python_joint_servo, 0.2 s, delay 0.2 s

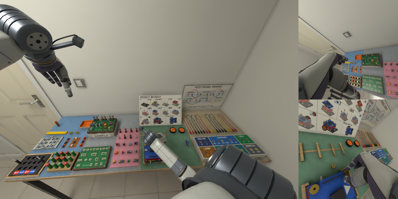R joints -3 15 -5 108 -23 -102 84, 416 -362 91, 1 0 -100, 13 -99 0, 5, tips 14 33 124, 16 60 126, 7 44 65, -10 42 58, -22 41 52. L joints 107 12 -74 78 68 -96 61, 614 -7 589, 0 0 -100, -100 0 0, 96, tips 15 12 123, 21 -106 124, 4 -106 125, -13 -107 122, -28 -104 102. Torso joints 858. Base. Camera 120 -53 787, 65 -50 -57, -61 -80 0
right.servo_j([-0.046, 0.262, -0.096, 1.892, -0.395, -1.783, 1.463])
right.gripper.move(0.005)
right.move_thumb(0.014, 0.033, 0.124)
right.move_index(0.016, 0.060, 0.126)
right.move_middle(0.007, 0.044, 0.065)
right.move_ring(-0.010, 0.042, 0.058)
right.move_little(-0.022, 0.041, 0.052)
left.servo_j([1.861, 0.213, -1.290, 1.355, 1.186, -1.683, 1.071])
left.gripper.move(0.096)
left.move_thumb(0.015, 0.012, 0.123)
left.move_index(0.021, -0.106, 0.124)
left.move_middle(0.004, -0.106, 0.125)
left.move_ring(-0.013, -0.107, 0.122)
left.move_little(-0.028, -0.104, 0.102)
torso.move(0.858)
base.move(0.000, 0.000, 0.000)

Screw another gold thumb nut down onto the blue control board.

right.servo_j([-0.208, 0.516, -0.134, 2.019, -0.112, -1.416, 1.134])
right.gripper.move(0.012)
right.move_thumb(0.014, 0.027, 0.124)
right.move_index(0.015, 0.066, 0.125)
right.move_middle(0.007, 0.046, 0.064)
right.move_ring(-0.010, 0.043, 0.057)
right.move_little(-0.021, 0.041, 0.052)
left.servo_j([1.858, 0.214, -1.291, 1.352, 1.185, -1.680, 1.068])
